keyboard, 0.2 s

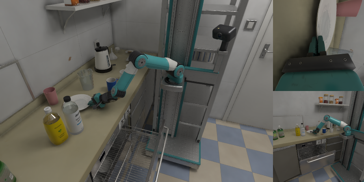R -332 719 893, -89 44 14, -44 -90 6, 4. Camera 1590, 0 57 83, 100 0 0

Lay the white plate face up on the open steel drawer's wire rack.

> d2 r18 w2 k1 e1 x4
